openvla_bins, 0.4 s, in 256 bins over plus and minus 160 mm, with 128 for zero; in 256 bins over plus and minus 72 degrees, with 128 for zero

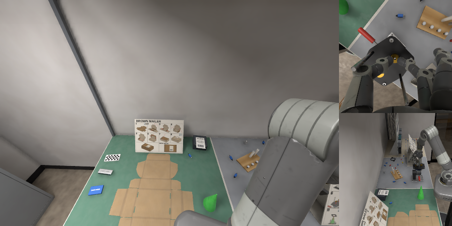R 578 379 588, -5 68 74, 77 -45 46, 8, tips 0 -17 175, 30 100 174, 0 14 177, -30 102 174. Base. Camera 903, 0 -79 -62

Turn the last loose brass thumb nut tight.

128 122 124 127 121 121 21 128 123 130 128 145 117 128 133 130 128 142 119 128 128 128
